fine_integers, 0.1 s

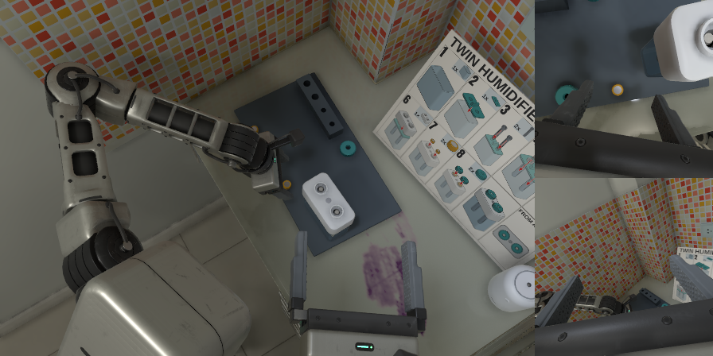R 363 80 544, 40 91 -10, 89 -41 -17, 110. L 375 347 82, 36 -11 -93, -27 -96 0, 74. Base. Camera 258 -7 1108, 8 34 -94, 93 -36 -5
36305,7990,54446,-16474,-8832,-13271,11000,37534,34692,8204,30018,-4138,5811,7431,0,0,0

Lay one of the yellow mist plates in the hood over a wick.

36318,7996,54439,-16473,-8831,-13270,11000,37359,35097,6208,30542,-2064,5793,7431,0,-1,2
